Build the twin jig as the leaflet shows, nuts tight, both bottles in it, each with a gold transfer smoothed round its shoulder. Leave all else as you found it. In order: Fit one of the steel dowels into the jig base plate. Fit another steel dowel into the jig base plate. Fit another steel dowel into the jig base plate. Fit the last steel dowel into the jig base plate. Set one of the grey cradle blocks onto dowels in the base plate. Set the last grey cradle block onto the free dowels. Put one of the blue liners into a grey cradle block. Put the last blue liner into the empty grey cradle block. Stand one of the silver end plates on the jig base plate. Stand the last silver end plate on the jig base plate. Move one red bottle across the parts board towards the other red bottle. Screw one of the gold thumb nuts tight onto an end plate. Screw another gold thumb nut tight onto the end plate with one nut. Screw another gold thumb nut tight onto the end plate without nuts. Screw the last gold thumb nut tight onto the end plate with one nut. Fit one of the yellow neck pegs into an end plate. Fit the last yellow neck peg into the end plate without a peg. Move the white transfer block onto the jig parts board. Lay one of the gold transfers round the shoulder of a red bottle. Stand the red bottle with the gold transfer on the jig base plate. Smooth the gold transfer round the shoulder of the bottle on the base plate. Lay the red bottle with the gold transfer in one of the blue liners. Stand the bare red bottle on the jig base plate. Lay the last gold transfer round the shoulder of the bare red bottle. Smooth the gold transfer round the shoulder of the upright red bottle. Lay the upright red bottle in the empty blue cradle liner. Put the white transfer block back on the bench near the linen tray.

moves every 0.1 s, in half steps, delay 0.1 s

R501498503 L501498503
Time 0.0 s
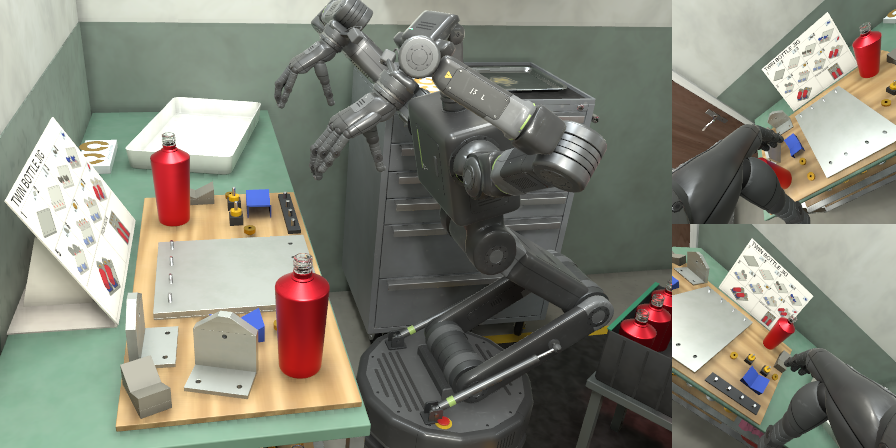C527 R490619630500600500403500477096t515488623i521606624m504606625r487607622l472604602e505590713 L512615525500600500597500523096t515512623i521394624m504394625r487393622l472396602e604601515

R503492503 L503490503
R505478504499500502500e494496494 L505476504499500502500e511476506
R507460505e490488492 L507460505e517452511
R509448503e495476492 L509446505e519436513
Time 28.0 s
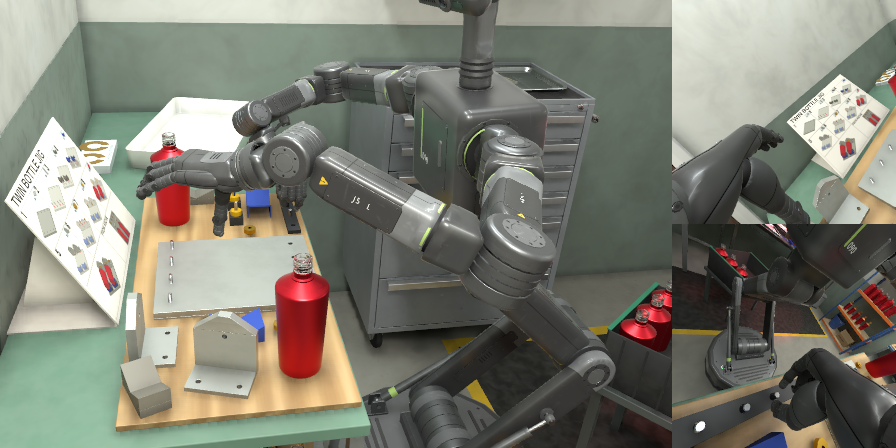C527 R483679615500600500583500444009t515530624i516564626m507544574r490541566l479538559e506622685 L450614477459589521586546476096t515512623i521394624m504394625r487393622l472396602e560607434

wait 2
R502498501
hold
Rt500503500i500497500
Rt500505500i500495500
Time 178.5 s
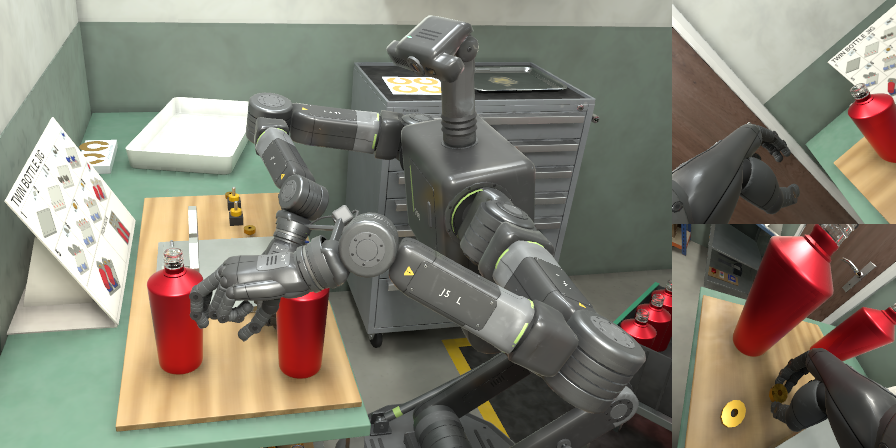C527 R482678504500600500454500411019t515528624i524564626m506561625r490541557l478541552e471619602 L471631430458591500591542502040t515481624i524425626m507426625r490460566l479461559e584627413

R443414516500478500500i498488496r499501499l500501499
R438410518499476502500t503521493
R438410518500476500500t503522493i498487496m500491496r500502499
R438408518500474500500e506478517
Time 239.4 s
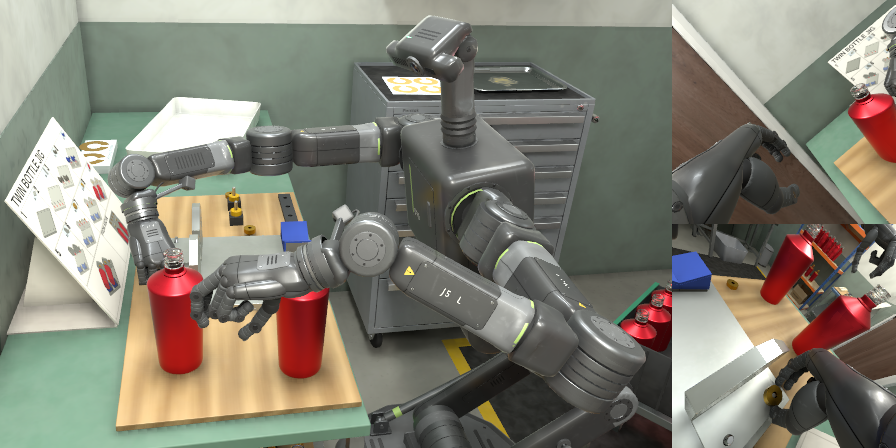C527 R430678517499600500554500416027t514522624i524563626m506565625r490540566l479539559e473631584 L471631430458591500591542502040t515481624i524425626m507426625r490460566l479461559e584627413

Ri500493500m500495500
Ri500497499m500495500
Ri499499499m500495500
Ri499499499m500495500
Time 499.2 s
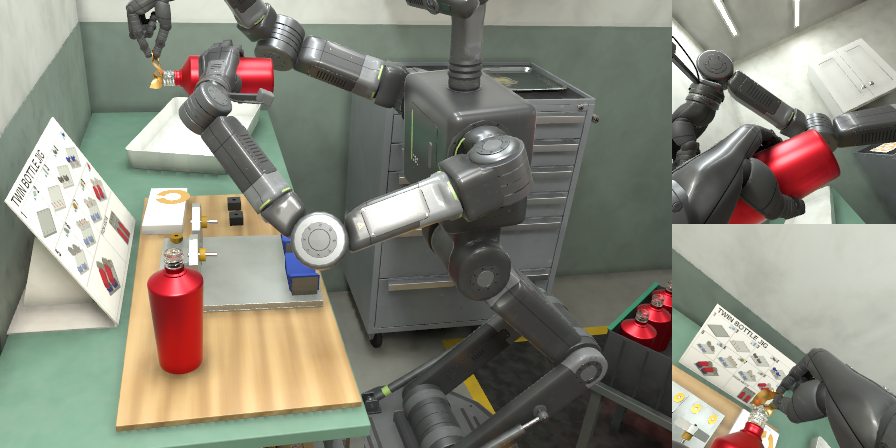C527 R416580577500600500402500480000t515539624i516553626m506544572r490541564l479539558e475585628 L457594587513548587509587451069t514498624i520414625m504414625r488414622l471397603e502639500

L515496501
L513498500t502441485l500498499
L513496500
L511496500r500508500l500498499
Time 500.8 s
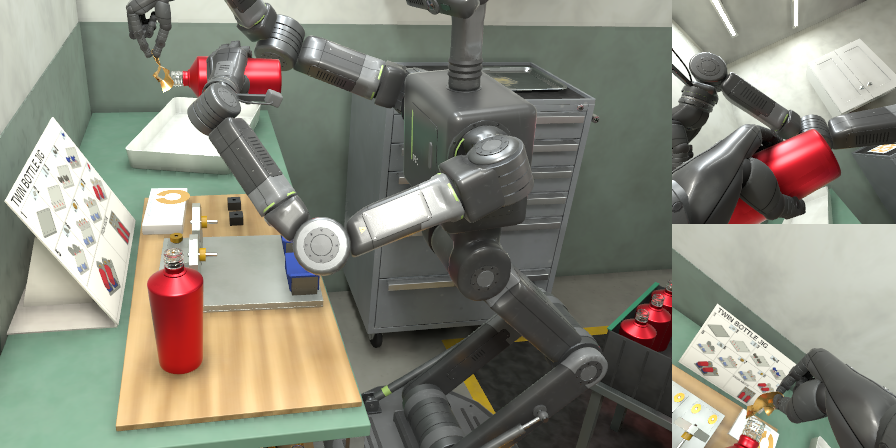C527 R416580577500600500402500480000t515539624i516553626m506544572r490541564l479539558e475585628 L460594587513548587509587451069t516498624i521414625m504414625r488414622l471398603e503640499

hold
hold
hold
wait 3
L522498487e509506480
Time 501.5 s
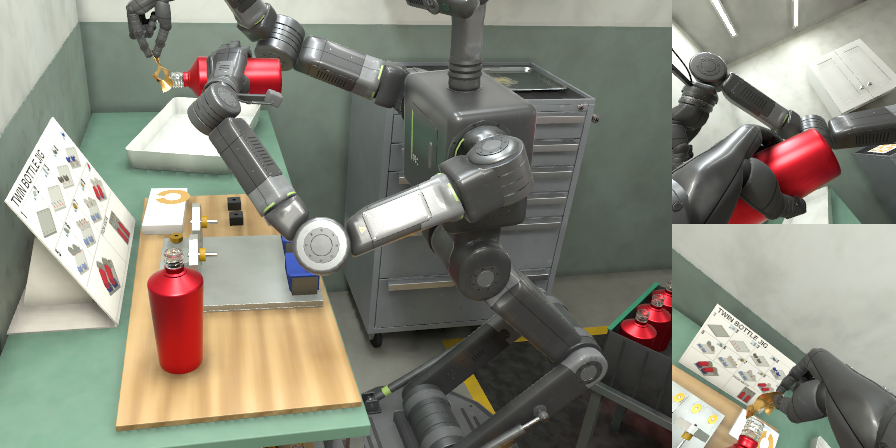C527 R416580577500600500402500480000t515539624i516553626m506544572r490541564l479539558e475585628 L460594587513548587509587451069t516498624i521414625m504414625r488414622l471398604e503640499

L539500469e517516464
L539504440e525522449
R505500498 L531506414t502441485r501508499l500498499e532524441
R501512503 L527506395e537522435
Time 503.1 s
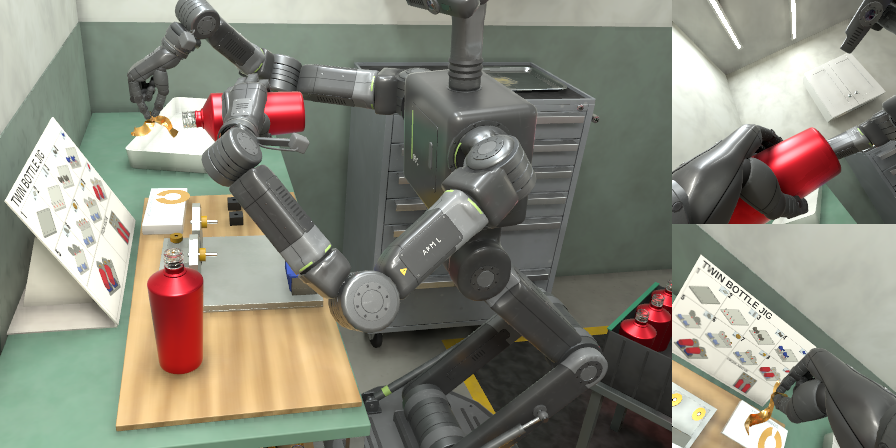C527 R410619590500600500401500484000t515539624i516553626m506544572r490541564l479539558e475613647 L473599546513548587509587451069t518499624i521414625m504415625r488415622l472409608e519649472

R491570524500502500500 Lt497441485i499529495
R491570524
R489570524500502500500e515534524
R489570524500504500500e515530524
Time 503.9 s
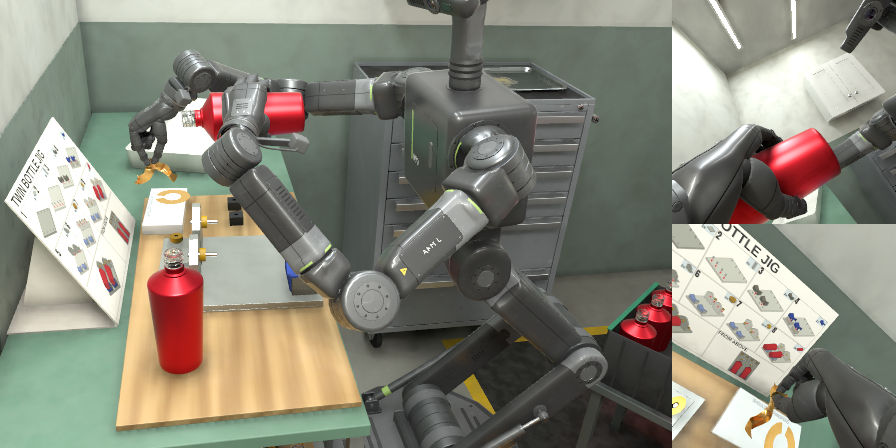C527 R405649600500600500401500487000t515539624i516553626m506544572r490541564l479539558e481628657 L473599546513548587509587451069t517499624i520414625m504415625r488415622l472409608e519649472

R499540508
R501532503
R502524501
R503512499
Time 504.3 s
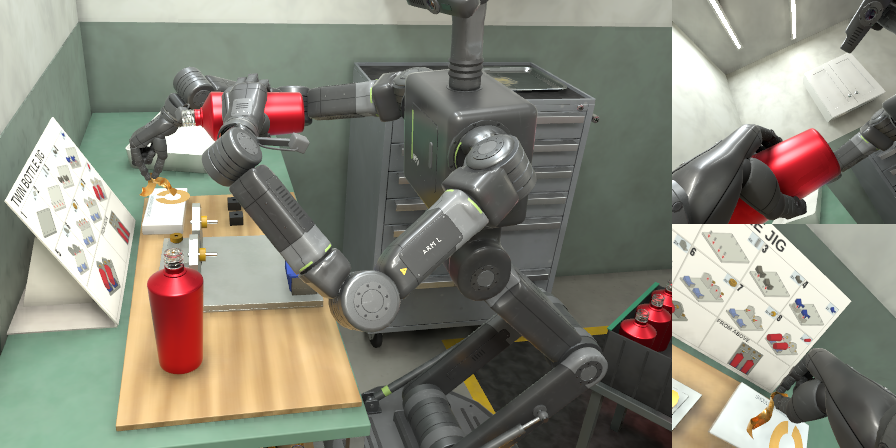C527 R404657601500600500401500487000t515539624i516553626m506544572r490541564l479539558e482631658 L473599546513548587509587451069t516499624i520414625m504415625r488415622l472408608e519649472

R502504501
hold
hold
hold
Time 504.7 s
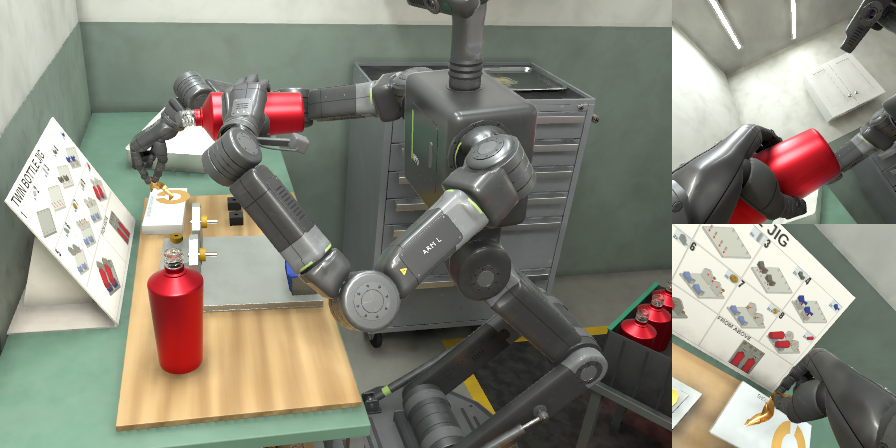C527 R404658601500600500401500487000t515539624i516553626m506544572r490541564l479539558e482632658 L473599546513548587509587451069t516499624i520414625m504415625r488415622l472408608e519649472

Lt497441485i501529495l501502500
hold
hold
hold
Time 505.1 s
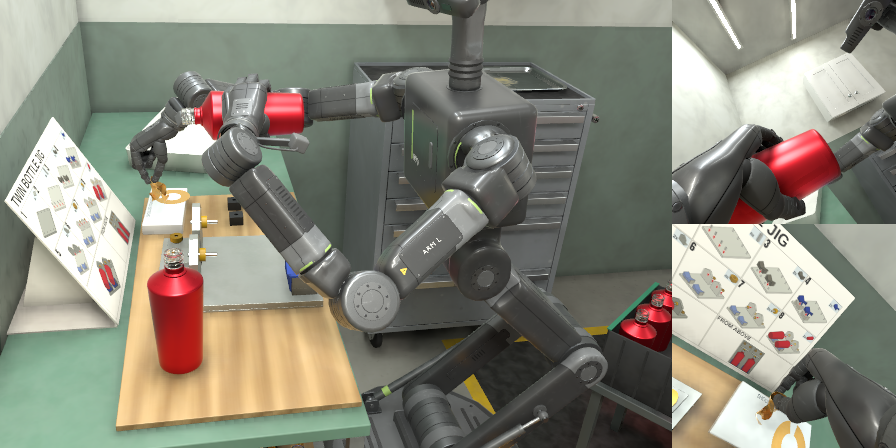C527 R404658601500600500401500487000t515539624i516553626m506544572r490541564l479539558e482632658 L473599546513548587509587451069t514499624i522415625m504415625r488414622l473408607e519649472

Lr500509500l500503501
hold
hold
hold
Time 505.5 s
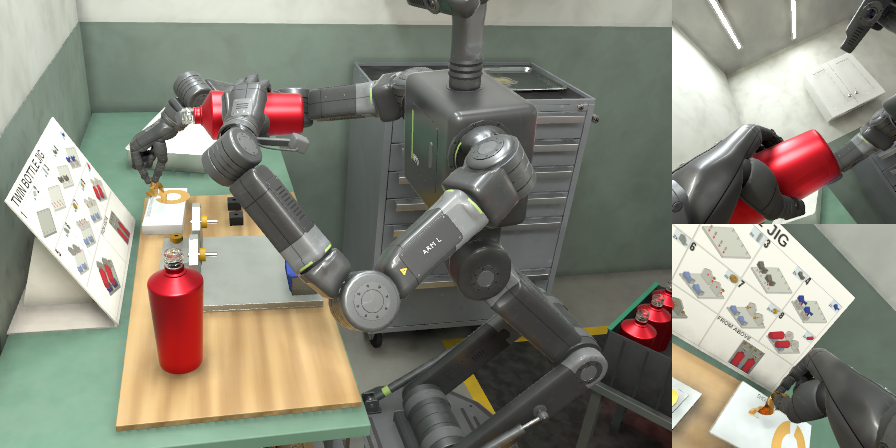C527 R404658601500600500401500487000t515539624i516553626m506544572r490541564l479539558e482632658 L473599546513548587509587451069t514499624i522415625m504415625r488414622l473408607e519649472

hold
hold
Lt500440485l499503501
hold
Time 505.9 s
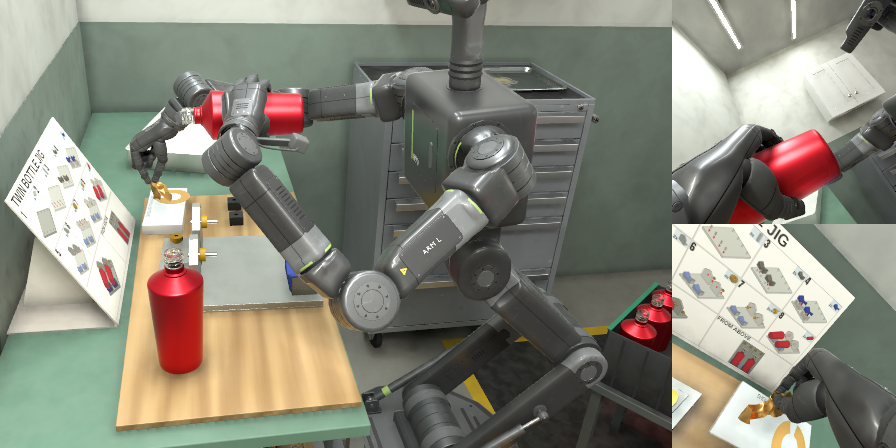C527 R404658601500600500401500487000t515539624i516553626m506544572r490541564l479539558e482632658 L473599546513548587509587451069t514499624i522415625m504415625r488414622l473408607e519649472

hold
hold
hold
Lt501440485
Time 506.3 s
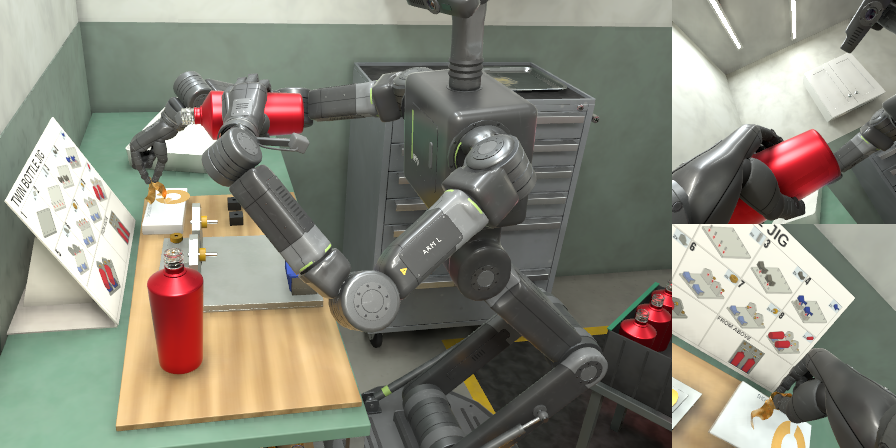C527 R404658601500600500401500487000t515539624i516553626m506544572r490541564l479539558e482632658 L473599546513548587509587451069t514499624i522415625m504415625r488414622l472408607e519649472

hold
hold
hold
hold
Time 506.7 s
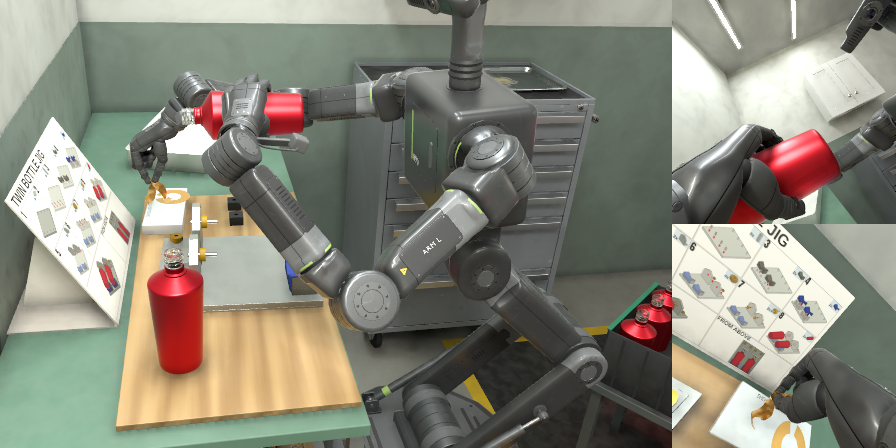C527 R404658601500600500401500487000t515539624i516553626m506544572r490541564l479539558e482632658 L473599546513548587509587451069t514499624i522415625m504415625r488414622l472408607e519649472

hold
hold
Lt502440485i499529495
hold
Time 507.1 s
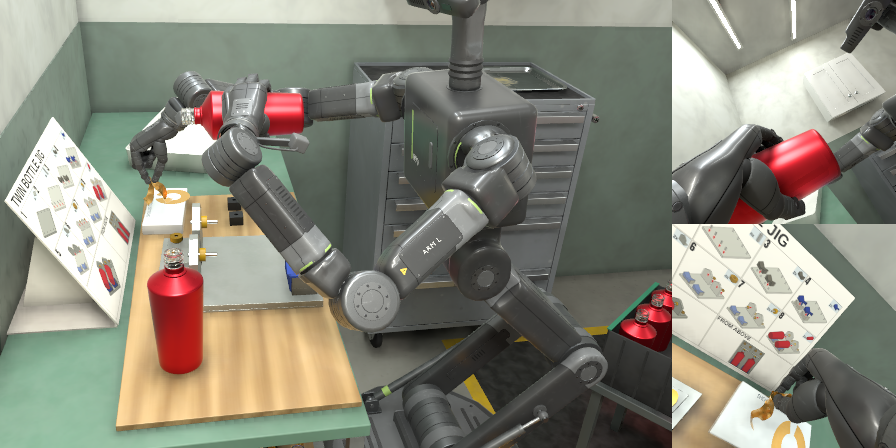C527 R404658601500600500401500487000t515539624i516553626m506544572r490541564l479539558e482632658 L473599546513548587509587451069t515499624i521415625m504415625r488414622l472408607e519649472

hold
hold
hold
hold
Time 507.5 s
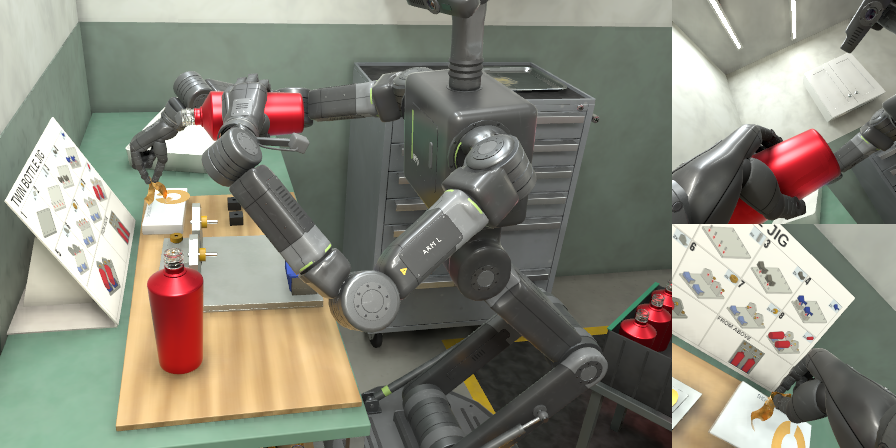C527 R404658601500600500401500487000t515539624i516553626m506544572r490541564l479539558e482632658 L473599546513548587509587451069t515499624i521415625m504415625r488414622l472409607e519649472

hold
hold
hold
hold
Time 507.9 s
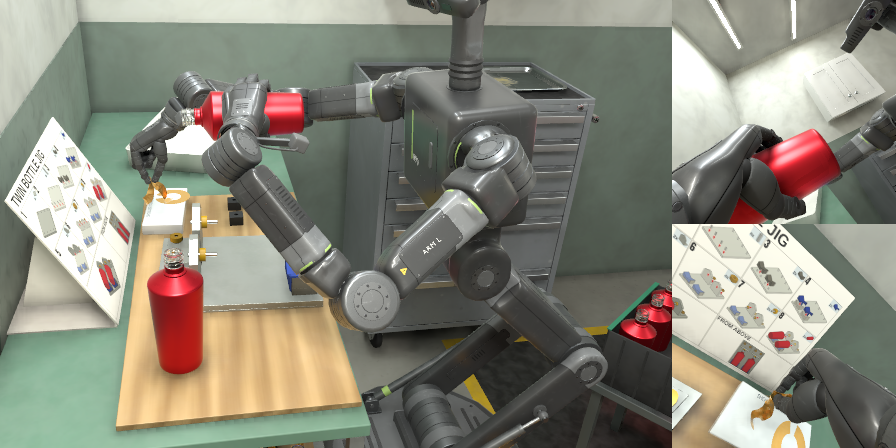C527 R404658601500600500401500487000t515539624i516553626m506544572r490541564l479539558e482632658 L473599546513548587509587451069t515499624i521415625m504415625r488414622l472409607e519649472

hold
hold
hold
hold
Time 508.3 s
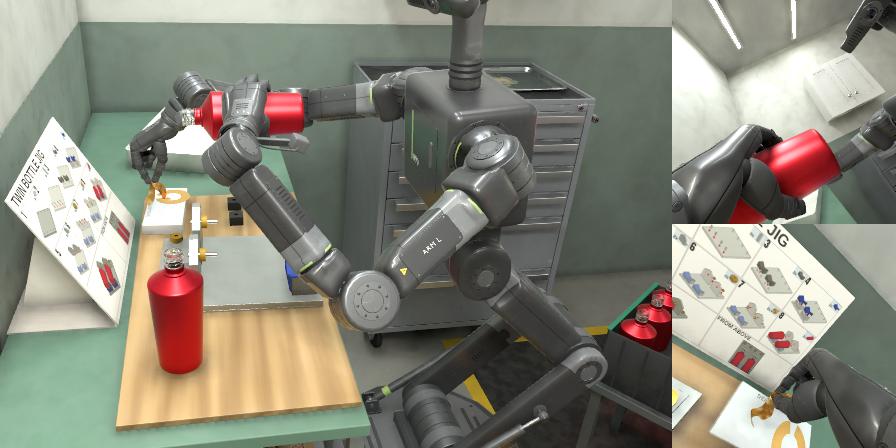C527 R404658601500600500401500487000t515539624i516553626m506544572r490541564l479539558e482632658 L473599546513548587509587451069t515499624i521415625m504415625r488414622l472409607e519649472

hold
hold
hold
hold
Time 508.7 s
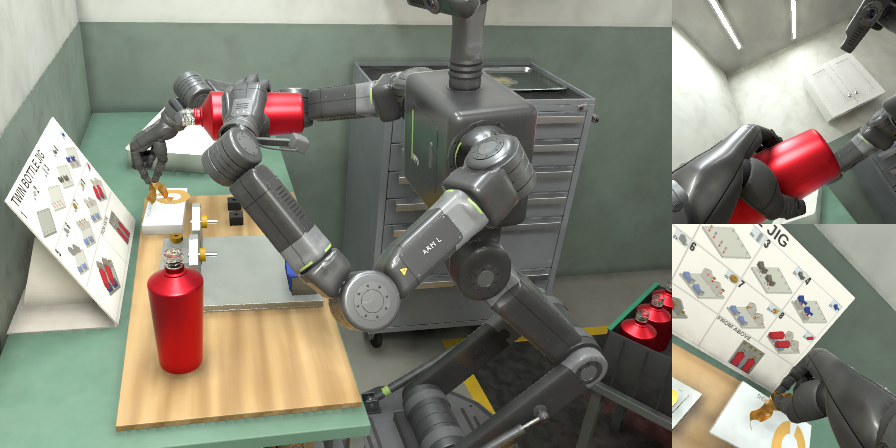C527 R404658601500600500401500487000t515539624i516553626m506544572r490541564l479539558e482632658 L473599546513548587509587451069t515499624i521415625m504415625r488414622l472409607e519649472

hold
hold
hold
hold
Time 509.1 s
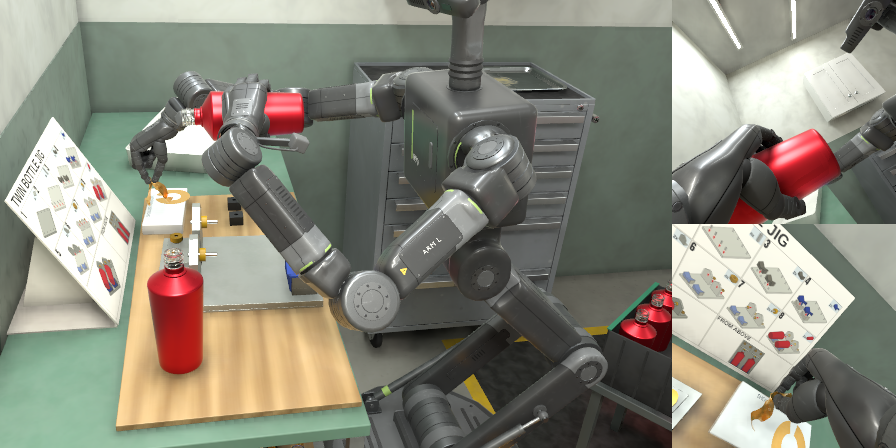C527 R404658601500600500401500487000t515539624i516553626m506544572r490541564l479539558e482632658 L473599546513548587509587451069t515499624i521415625m504415625r488414622l472409607e519649472

hold
hold
hold
R504504499
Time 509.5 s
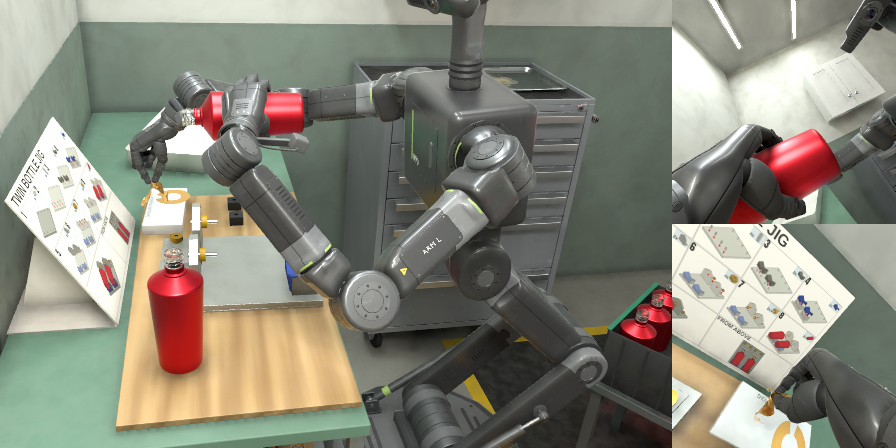C527 R404658601500600500401500487000t515539624i516553626m506544572r490541564l479539558e482632658 L473599546513548587509587451069t515499624i521415625m504415625r488414622l472409607e519649472

R509512499
R510518502
R510518502
R510514502
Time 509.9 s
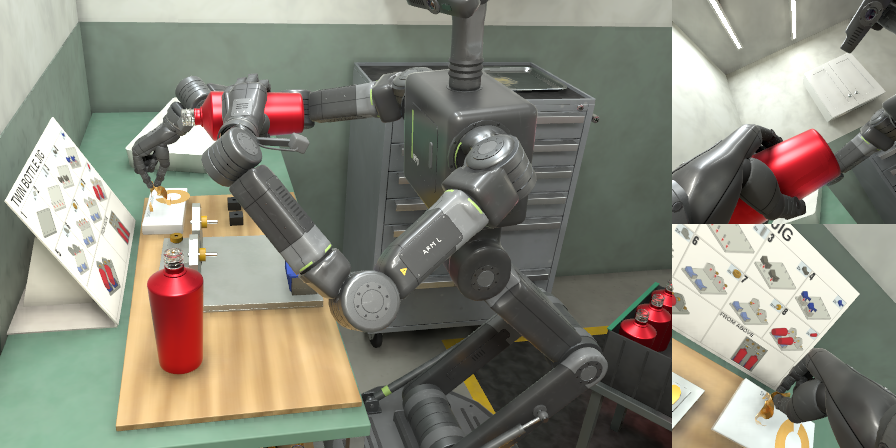C527 R406662601500600500401500487000t515539624i516553626m506544572r490541564l479539558e484634659 L473599546513548587509587451069t515499624i521415625m504415625r488414622l472409607e519649472

R513512500
R517510500
R521508501499502502500
R524506504498502516500
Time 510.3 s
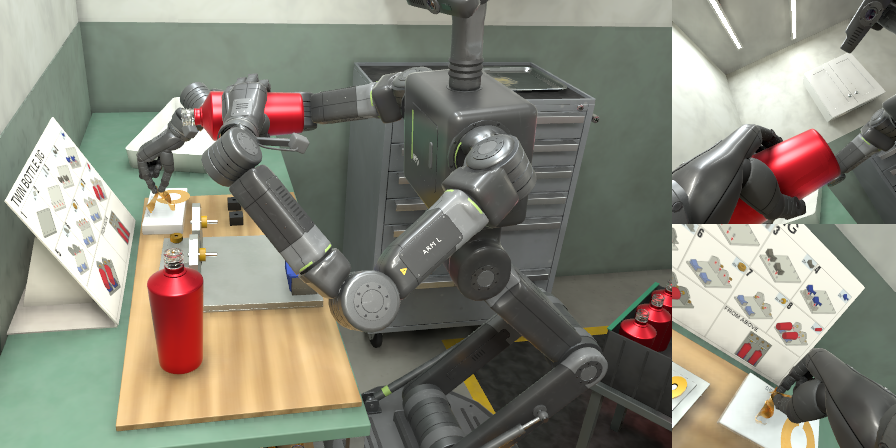C527 R409665601499600500401499487000t515539624i516553626m506544572r490541564l479539558e485636661 L473599546513548587509587451069t515499624i521415625m504415625r488414622l472409607e519649472

R526506505497500531500
R528508504495500537500
R529508502495500537500e542522543
R527510501495500537500e541520538
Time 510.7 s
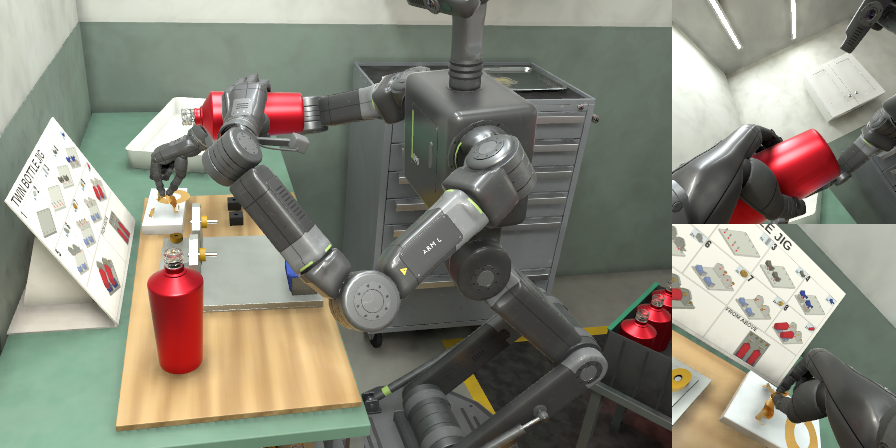C527 R413667602475597497404475488000t515539624i516553626m506544572r490541564l479539558e493641671 L474599546513548587509587451069t515499624i521415625m504415625r488414622l472409607e519649472

R525512501495500538500
R525514503495500538500
R525514503495500537500
R525516503495500537500
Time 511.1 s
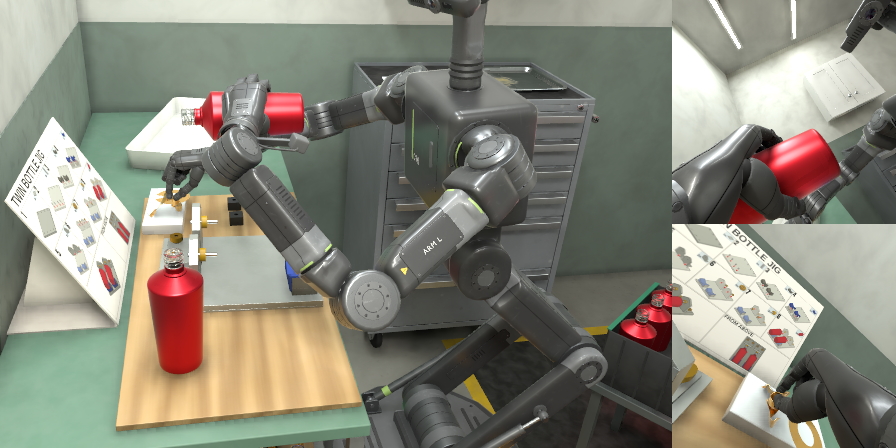C527 R417669602450586494414450489000t515539624i516553626m506544572r490541564l479539558e503647677 L473599546513548587509587451069t515499624i521415625m504415625r488414622l472409607e520649472

R523518502495500538500
R523518502496500539500
R521520501497500537500
R516520502497500526500
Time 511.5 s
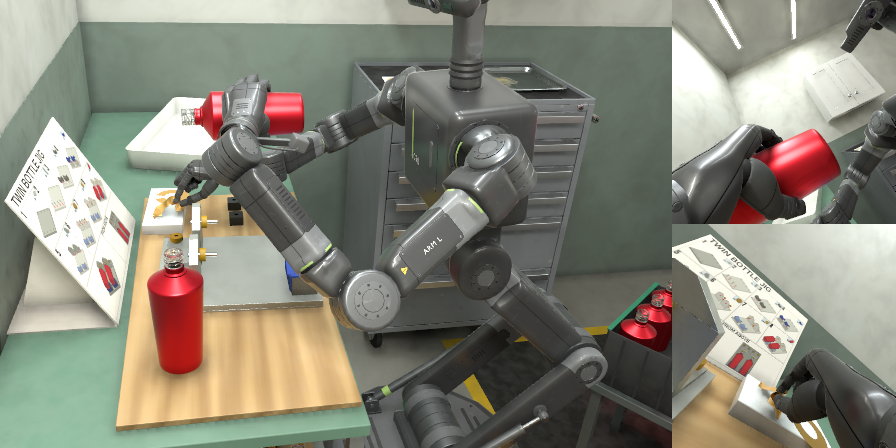C527 R421673603429570491431428491000t515539624i516553626m506544572r490541564l479539558e512655678 L473599546513548587509587451069t515499624i521415625m504415625r488414622l472409607e519649472

R515518501498500516500e517516500
R510516502e508508501 Lt502440485l499503501
R508516501
R508516501
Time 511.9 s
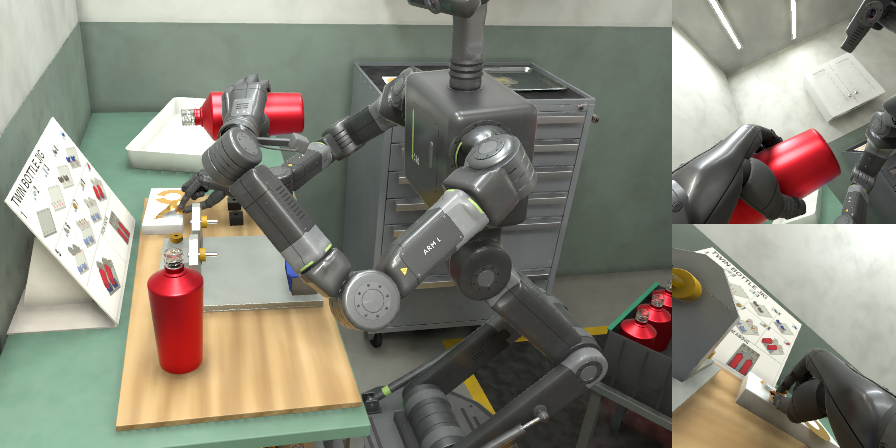C527 R422677603424564490436423492000t515539624i516553626m506544572r490541564l479539558e515658678 L473599546513548587509587451069t516499624i521415625m504415625r488415622l472409608e519649472

R506512500
R504510499
R503504499
hold
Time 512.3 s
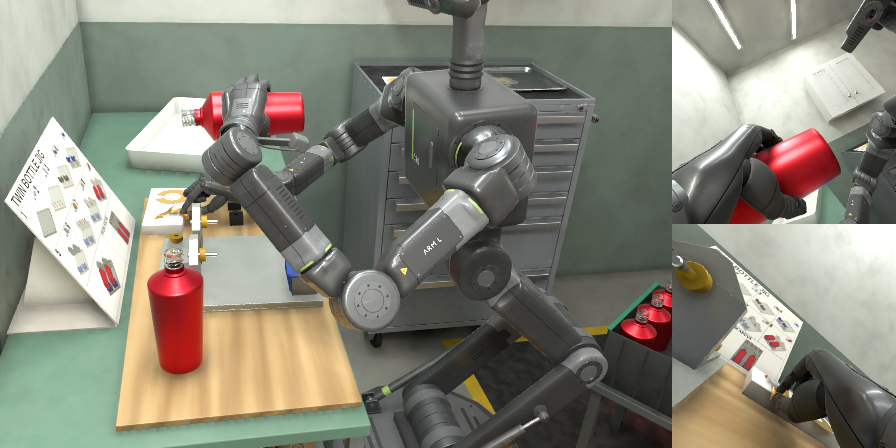C527 R423680603424564490436423492000t515539624i516553626m506544572r490541564l479539558e516659678 L473599546513548587509587451069t516499624i521415625m504415625r488415622l471410608e519649472

hold
R502498501
hold
R502498501
R500498500
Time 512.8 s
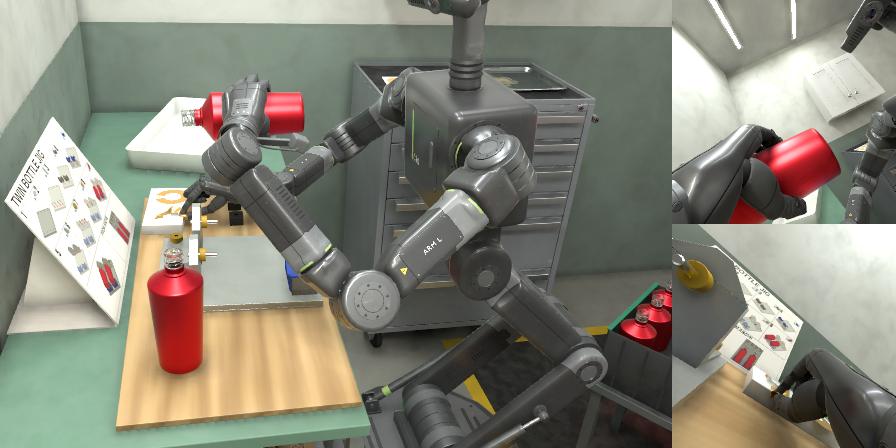C527 R423680603424564490436423492000t515539624i516553626m506544572r490541564l479539558e516659678 L473599546513548587509587451069t516499624i521415625m504415625r488415622l471410608e519649472

hold
R502498501
hold
hold
R500492500
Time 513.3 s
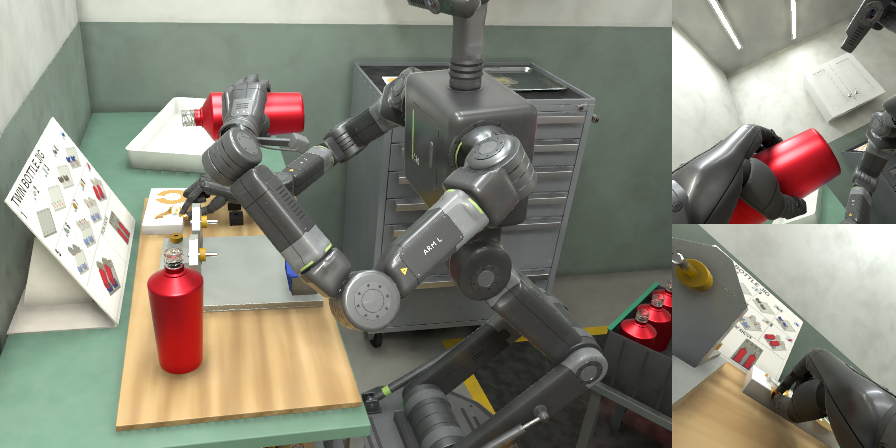C527 R423680603424564490436423492000t515539624i516553626m506544572r490541564l479539558e516659678 L473599546513548587509587451069t516499624i521415625m504415625r488415622l471410608e519649472

R498486499 Lt500440485m501515498l500502501
R496480499
R496476499
R496476499 Ll501501500
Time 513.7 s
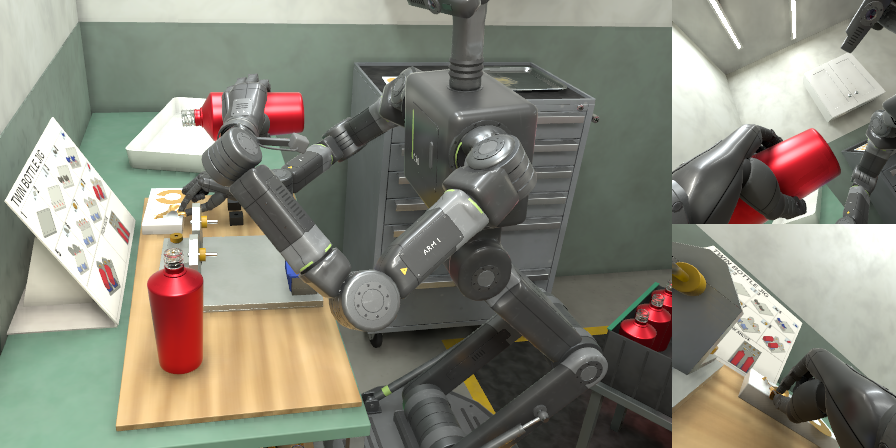C527 R422677603424564490436424492000t515539624i516553626m506544572r490541564l479539558e515658678 L473599546513548587509587451069t516499624i521415625m504415626r488415622l471409608e519649472

R494476498500500500500
R491476497500500487500
R488474498503500475500
R488474498505500468500
